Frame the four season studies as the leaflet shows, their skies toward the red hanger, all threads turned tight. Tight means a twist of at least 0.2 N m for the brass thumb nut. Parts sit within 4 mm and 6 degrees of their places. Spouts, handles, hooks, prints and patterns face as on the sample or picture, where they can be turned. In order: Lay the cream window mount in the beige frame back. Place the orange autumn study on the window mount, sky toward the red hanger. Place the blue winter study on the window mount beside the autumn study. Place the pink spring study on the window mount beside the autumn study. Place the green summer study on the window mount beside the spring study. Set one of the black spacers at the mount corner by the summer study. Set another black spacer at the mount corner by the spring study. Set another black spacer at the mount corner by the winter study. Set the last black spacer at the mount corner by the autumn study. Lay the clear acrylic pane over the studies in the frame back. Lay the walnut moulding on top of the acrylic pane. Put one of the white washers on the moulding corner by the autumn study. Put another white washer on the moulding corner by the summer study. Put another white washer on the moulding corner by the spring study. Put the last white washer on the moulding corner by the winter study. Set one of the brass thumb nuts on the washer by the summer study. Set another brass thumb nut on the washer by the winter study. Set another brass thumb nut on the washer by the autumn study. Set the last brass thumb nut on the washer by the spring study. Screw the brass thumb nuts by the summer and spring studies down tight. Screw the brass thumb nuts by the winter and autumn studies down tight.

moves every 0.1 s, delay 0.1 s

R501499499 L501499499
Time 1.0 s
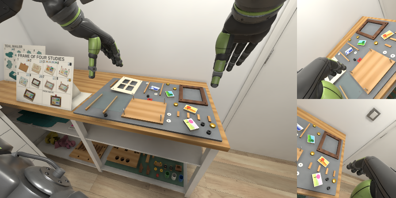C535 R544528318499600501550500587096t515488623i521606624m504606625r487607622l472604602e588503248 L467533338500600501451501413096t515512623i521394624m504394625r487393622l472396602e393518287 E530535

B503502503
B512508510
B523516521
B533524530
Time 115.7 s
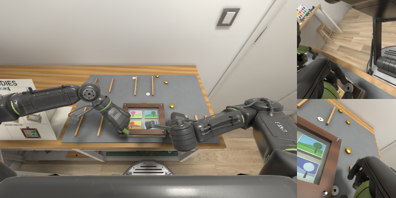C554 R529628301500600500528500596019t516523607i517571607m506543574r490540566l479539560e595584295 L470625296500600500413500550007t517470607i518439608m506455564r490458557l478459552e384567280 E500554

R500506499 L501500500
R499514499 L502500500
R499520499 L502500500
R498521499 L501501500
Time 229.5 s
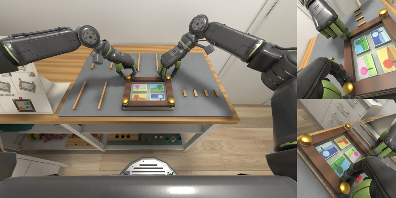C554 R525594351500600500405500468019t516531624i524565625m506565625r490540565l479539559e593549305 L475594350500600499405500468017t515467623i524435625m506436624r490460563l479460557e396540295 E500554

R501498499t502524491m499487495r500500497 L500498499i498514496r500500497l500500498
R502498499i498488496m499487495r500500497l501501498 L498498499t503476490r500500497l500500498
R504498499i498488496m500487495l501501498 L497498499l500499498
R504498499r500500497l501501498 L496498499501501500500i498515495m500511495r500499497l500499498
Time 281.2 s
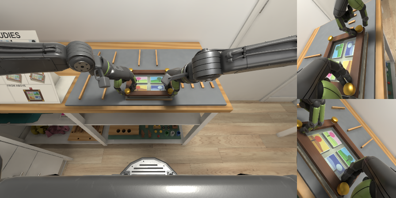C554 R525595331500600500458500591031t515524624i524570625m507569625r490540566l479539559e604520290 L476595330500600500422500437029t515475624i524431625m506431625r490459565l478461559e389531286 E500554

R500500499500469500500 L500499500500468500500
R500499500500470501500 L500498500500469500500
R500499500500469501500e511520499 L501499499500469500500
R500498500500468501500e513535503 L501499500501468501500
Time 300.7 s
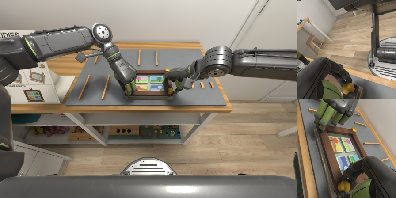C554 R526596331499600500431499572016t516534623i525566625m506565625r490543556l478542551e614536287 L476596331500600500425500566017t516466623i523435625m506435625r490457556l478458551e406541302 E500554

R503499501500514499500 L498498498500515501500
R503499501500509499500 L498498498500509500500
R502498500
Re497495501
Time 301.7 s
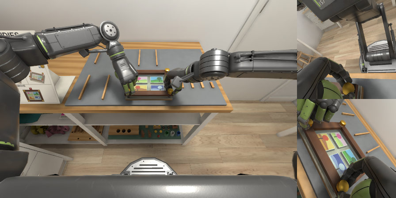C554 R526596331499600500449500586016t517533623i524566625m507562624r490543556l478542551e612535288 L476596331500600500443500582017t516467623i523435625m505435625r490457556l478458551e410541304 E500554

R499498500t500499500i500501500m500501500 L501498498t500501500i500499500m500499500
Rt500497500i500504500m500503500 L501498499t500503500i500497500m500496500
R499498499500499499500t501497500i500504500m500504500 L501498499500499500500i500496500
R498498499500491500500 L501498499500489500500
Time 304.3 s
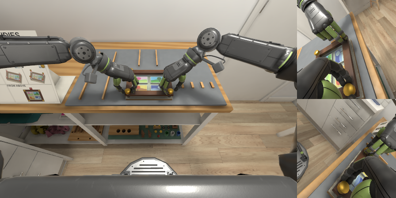C554 R526595332500600500403500475030t515525624i523570626m507569625r490540566l479539560e607546295 L477596330500600500403500475025t516472623i523432625m505432625r490457556l478458551e391530288 E500554

R500500499t500506499m499497499 Lt500497500i500501500m501502500l501503508
R500501498t499503500i500496500m500497500 L500500499t500488497i500505499m501505498r500501505l500502505
Rt499503500i500501500m500496500 Lt501479494i499508498m500509497r500499498l500499498
Rt500502501i500501500 Lt502475491i499511497m500511496r500500497l501500497
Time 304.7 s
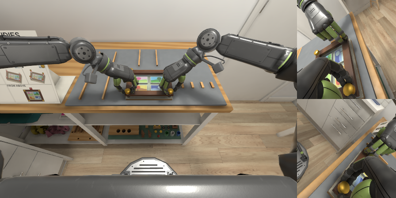C554 R526595332500600500403500475023t515529624i523567625m506567625r490540566l479539560e607546295 L477596330500600500403500475022t516471624i523434625m506434625r490460565l479461558e391530288 E500554

Rt500503500m500501500 Lr500500497l501499498
Rt500501500 Lt502476491i498511497m500511496r500500497l500499498
Rt501509497i500495499m500495498r500501499l500500499 Lm500511496l500500498
Rt502518494i499490498m500489497r500500497l500500497 Lr500499497l500500498
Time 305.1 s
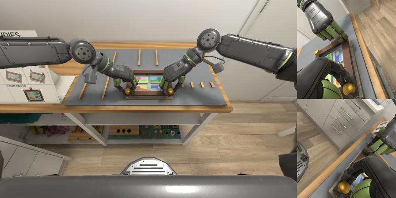C554 R526596331500600500403500475022t515530624i523568625m506567625r490540566l479539560e607547295 L477596330500600500403500475017t516468623i523437624m506436624r490459560l479459554e391530288 E500554

Rt502516495i499492498m500490497l501500497 Lt502475491r500499497l500499498
Ri499493498m499490497r500500497
R501499499t501517494i499493498r500500497l501501497 L499499500
R503499499 L498499500t502475490r500499499l500499499
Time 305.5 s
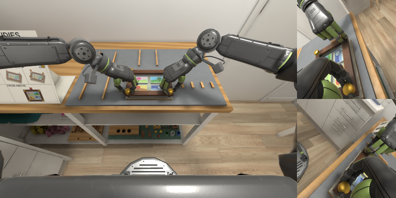C554 R526596331500600500403500475018t516532624i524565625m506565625r490540563l479539557e607547295 L477596330500600500403500475017t516468624i523437625m506436624r490459557l478459552e391530288 E500554

R504499499r500500497 L497499500
R504499500500501499500t502518493i499491497m500488495r500501497l500500498 L497499499
R504499499500506499500t503520492i498489496m500486494l500500498 L497499499500505500500
R504499499500512499500t503522491i498487496m500484493r500501497l500500498 L498499500500511500500t501478491i498514495m500513494r499499499
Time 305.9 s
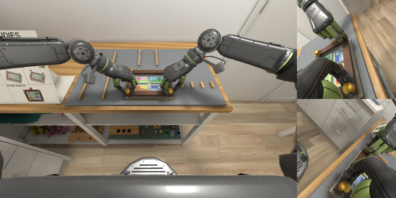C554 R526596331500600500403500476017t515534623i524566625m506566625r490540559l479540554e608547295 L476596330501600500403500476017t516466623i524435625m506435625r490458556l478458551e391531287 E500554

R504499499500518499500l500501498 L498499500500518501500
R504499499501523499500r500501498 L499499499500523501500
R503499500501526499500m499483493e512489487 L499499499500526501500
R503499500500527499500 L498499498500526500500
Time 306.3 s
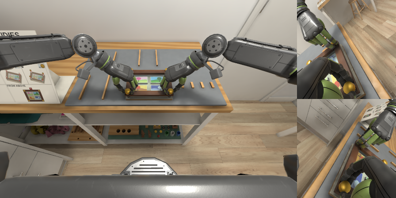C554 R526596331499600500400499503017t512535623i524565625m506567625r490541557l479541551e612546291 L476596331501600500400501504016t519466623i524434625m506435624r490457556l478458551e392536290 E500554

R503498500500523499500t508521492r499502499l500501499 L498498498500522500500t496479491m499512495e512504511
R503498501501518499500 L498498499500518501500
R503498501501511499500 L498498498500511501500t493480492
hold
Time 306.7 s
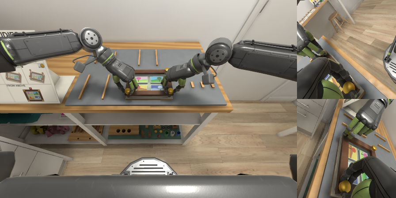C554 R526595331499600500405499531016t511535623i525565625m505567625r490543556l478542551e615542287 L476596331500600500405500532015t521465623i523434625m505436624r489457556l478458551e396538295 E500554

Rt510520492m500483493
Lt492481492
R502499501
R501499501 L499499499t491481492
R500499501t508517494i497490497m500486495 L501499499t495485494i499513496m501509496
R499499501t503507498i499496499m500495498 L502498499t497494498i500505499m501504499
R498498501t500499500i500501500m500501500 L502498499t500501500i500499500m500499500
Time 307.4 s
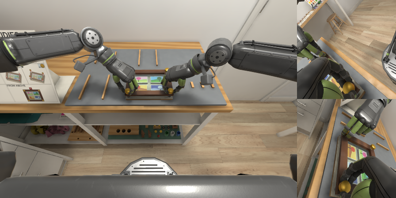C554 R526595331500600500405500533016t512535623i525564625m506566625r490543555l478542550e615541287 L476596331500600500405500533015t521466623i523434625m505437624r489457556l478458551e397538296 E500554

Rt500498499i500504500m500504500 Lt499502500i500496500m499496500
R499497501t501498499i500505500m500505500 L501497499i500495500m499495500
R500492500m500503500 L501492499t499501499
R500487499500501500500t501501500i500501500m500499500 L500487499i500501500m500499500
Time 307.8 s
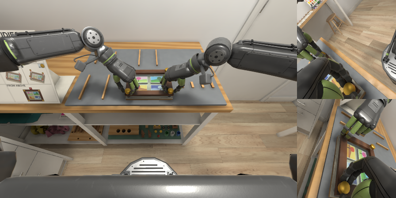C554 R526595331500600500406500533023t511530623i525567625m506569625r490543555l478542550e614541288 L477596331500600500406500533022t522470624i523432625m504434624r489457556l478458551e398538296 E500554

R503484502500504500500i500499500 L499486501500497500500t499499499m500501500
R506483507500508500500t501497501r500499502l500499501 L497487503500492500500t494505501i500501500m502499501r501503510l501503508
R511482515500512500500t502495501i499500500r500498506l501498505e503490495 L494488506500487500500
R516483521500515500500t502495501i499501501m500500501r500499505l500498504e502489495 L491489509500484500500
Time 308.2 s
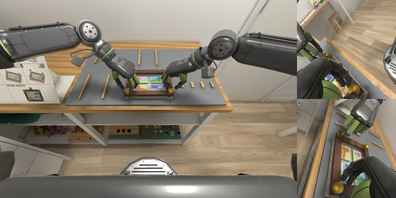C554 R527589333500600500408500539023t512530623i525568625m506568625r490543556l478542551e614539287 L476590331500600500404500528023t520470623i523432625m504432624r490458557l478459552e397536295 E500554

R520485525500517499500r500497504l501499506 L490490512500482500500t498502501r500500502l500500502
R521487526500518499500t501498501r500498504 L489490513500482500500r500500501l500500501
R521488527501518500500l501500504 L489491513500482500500e493491491
R521489527501518500500l500500502 L489492513500482500500
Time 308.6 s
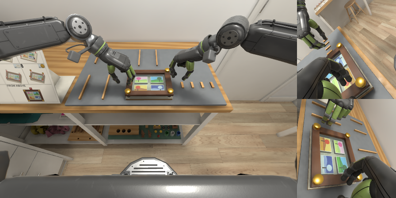C554 R535583343500600499420500560028t514526624i524569626m506568626r490540562l478539557e615535285 L472586336500600500400500503029t515475624i524431625m506431625r490460565l479461559e393534291 E500554

R522490527500518500500r500500502 L489493513500482501500
R522491527500517499500m500501500l500500501 L488493514501482501500
R520493526501516499500r500501501 L488493514501483500500
R518495524501515499500r500501501 L488493513500482500500
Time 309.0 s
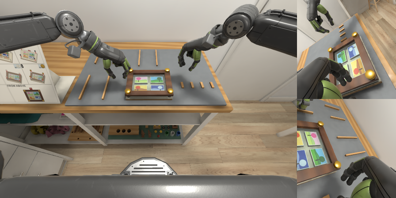C554 R543580354499600499436500577029t515525625i524569626m506568626r490539565l478539559e615534285 L468584342500600499402500480029t515475625i524431625m506431625r491460566l479461560e390530287 E500554

R514499518501512500500 L488494513500482500500e499489494
R511501512500509500500e497496502 L488494514501482500500e500489495
R506501506500505500500 L489494514501482501500
L488495514500482501500
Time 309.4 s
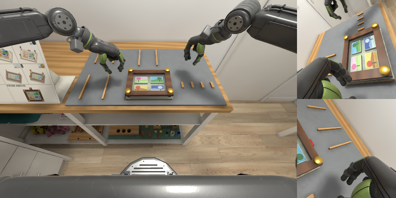C554 R551579364500600499454500589029t515525625i524569626m506569626r490540566l478539560e614532286 L462581349500600500412500452029t515475625i524431625m506431625r491460566l479461560e389526284 E500554

L488496514500482500500
L488495514501482500500
L488495514501482500500
L488496514500483501500
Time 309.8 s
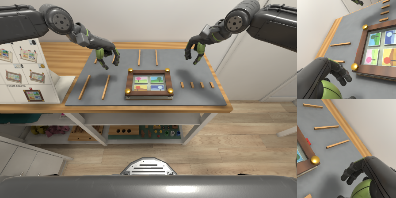C554 R551579365500600500455500589029t515525625i524569626m506569626r490540566l478539560e613532286 L457580355500600500429500430029t515475625i524431625m506431625r491460566l479461560e390523283 E500554

L489497513500484501500
L490499512500484500500
L493500509501487500500e502500502
L495501506501491500500e502500502
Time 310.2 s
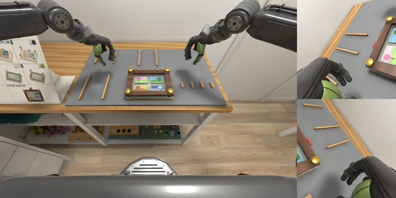C554 R551579365500600500455500589029t515525625i524569626m506569626r490540566l478539560e613532286 L452579361500600499448500414029t515475625i524431625m506431625r491460566l479461560e391520283 E500554

L497501502e502500502
Le501500501
hold
hold
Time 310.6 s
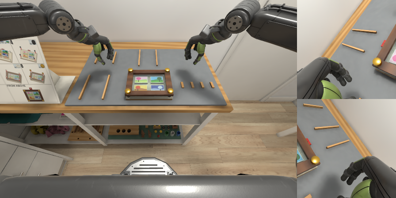C554 R551579364500600500455500589029t515525625i524569626m506569626r490540566l478539560e613532286 L451579363500600500455500411029t515475625i524431625m506431625r491460566l479461560e392520284 E500554

hold
hold
hold
hold
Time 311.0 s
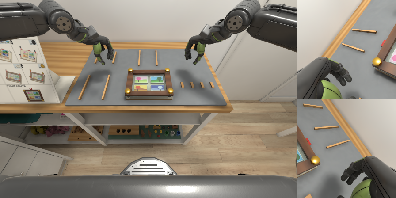C554 R551579365500600500455500589029t515525625i524569626m506569626r490540566l478539560e613532286 L451579363500600500455500411029t515475625i524431625m506431625r491460566l479461560e392520284 E500554

hold
hold
